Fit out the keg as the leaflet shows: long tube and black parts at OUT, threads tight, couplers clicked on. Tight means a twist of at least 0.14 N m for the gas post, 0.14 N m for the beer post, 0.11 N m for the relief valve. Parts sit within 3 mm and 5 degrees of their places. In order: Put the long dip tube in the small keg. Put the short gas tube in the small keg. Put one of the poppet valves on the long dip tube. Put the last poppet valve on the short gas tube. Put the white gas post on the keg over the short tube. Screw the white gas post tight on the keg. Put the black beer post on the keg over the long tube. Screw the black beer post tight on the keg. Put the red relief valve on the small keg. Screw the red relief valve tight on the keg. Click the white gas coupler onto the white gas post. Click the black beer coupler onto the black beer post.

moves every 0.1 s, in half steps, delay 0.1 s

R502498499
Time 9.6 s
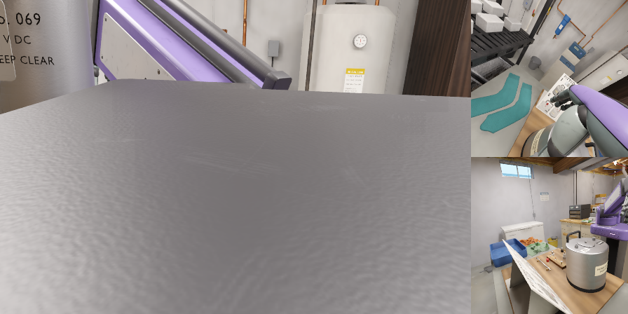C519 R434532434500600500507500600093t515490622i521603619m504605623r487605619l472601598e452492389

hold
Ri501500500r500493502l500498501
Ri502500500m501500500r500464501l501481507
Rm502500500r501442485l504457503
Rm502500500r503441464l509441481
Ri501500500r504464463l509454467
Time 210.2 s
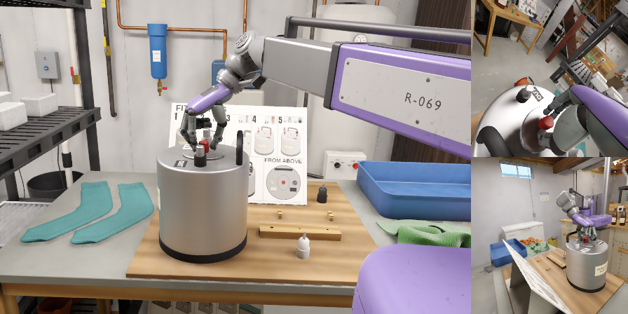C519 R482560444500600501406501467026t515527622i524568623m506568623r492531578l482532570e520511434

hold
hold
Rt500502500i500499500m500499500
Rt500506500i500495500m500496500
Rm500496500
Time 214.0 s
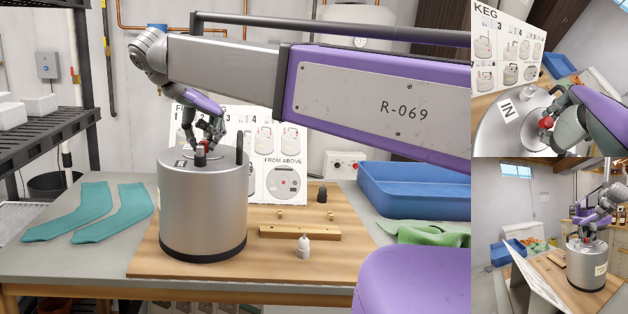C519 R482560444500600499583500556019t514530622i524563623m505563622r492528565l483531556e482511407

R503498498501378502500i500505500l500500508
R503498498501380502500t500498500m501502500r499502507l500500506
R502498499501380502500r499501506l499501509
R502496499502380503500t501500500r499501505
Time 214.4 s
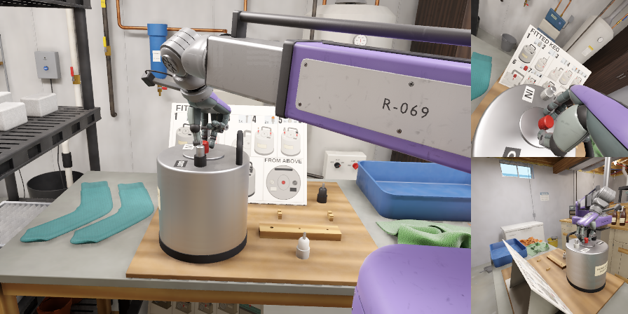C519 R482560444501600499515501599027t514527622i524569623m506568622r492529571l483530563e502511399

R503496500502380503500m500500501r500501503l500501505
R504496499501382504500i500499500r500501503
R503496500500380503500r500501502l501501502
R503496500500380503500r500501502l500501502
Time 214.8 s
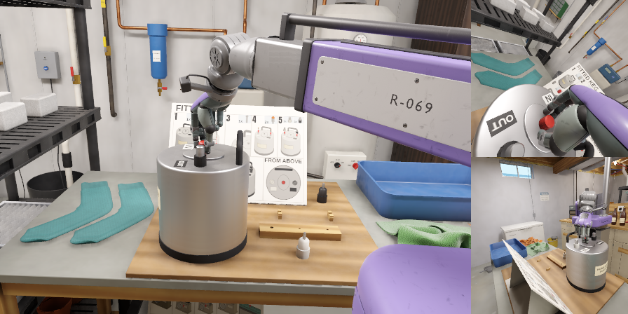C519 R482560444502600500438501579027t515527622i524568623m506568623r492530576l482531568e518511406

R501496502500380503500l500501502
R503496500498380504500
R501496502497380502500
R503496500497388502500
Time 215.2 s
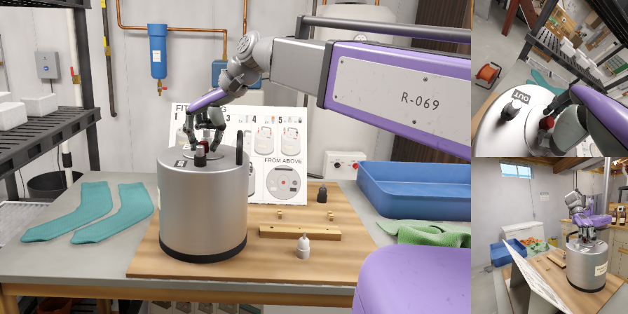C519 R483560444501600501400501510026t515527622i524568623m506568623r492531578l482532570e522511425

R501496502497424502500
R503496500497466502500
R503498498
hold
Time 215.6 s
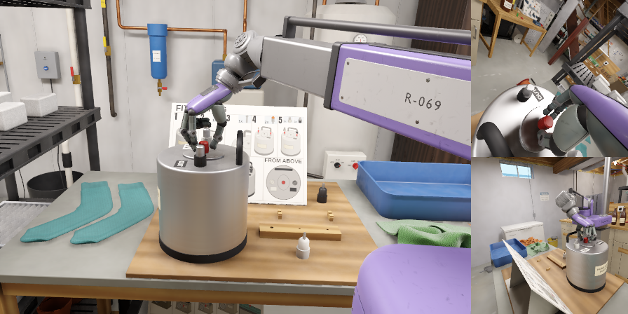C519 R482559445500600500406500466026t515527622i524568623m506568623r492531578l482532570e520511435

hold
Rt500504500i500496500m500496500
Rt500505500i500495500m500494500
R500498497500502500500t500505500i500494500m500494500
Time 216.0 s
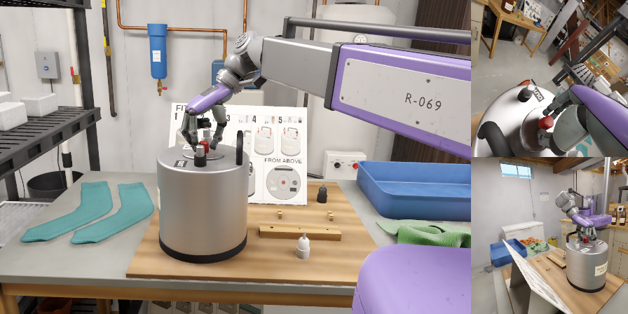C519 R483560444500600500406500467020t515530622i524565623m506564623r492531578l482532570e520511435

Rt500504500i500494499m500494500
R500498497500504500500t500499500i500495499m500499499
R502498499500506500500t500503499i499499500m500497499
R503498498500518500500t501511496i499496499m500494497r500499497l501500498
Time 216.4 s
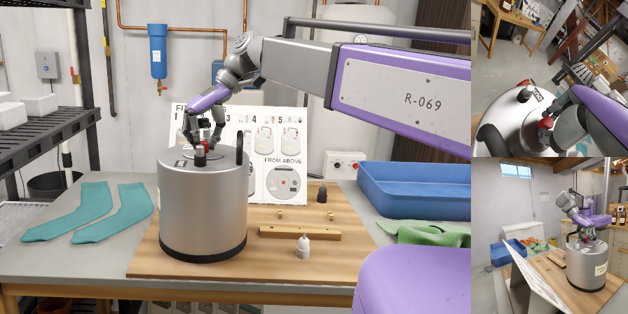C519 R482560444500600500405500469017t515530622i524561623m506562623r492531578l482532570e520511434

R503498498500536500500t501515495i499495499m500492497r500499496l502499496
R503498498500568500500i499494499r500499496
R503496498502596499500t502514496m499492497r500499496l502499496
R503496498502612499500t503516494i498493498m499491496r500499496l501499496
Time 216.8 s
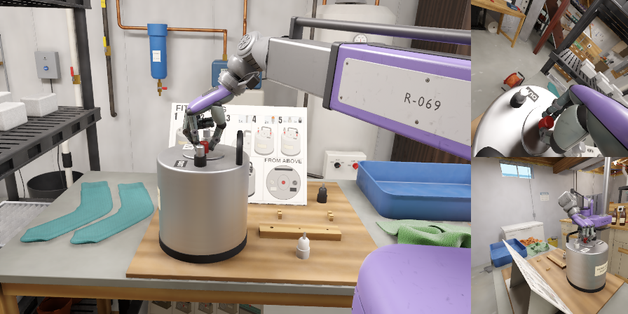C519 R482560444501600499400501510014t514532622i524560622m507562623r492530574l483531566e523511424

R503496498503616500500t503517494i498492498m499490496r500499496l501499496
R502496499503616500500m499489496r500499496l501499496
R502496496503616500500t503517494r500499496l501500497
R500496497503618500500r500499496l500500498
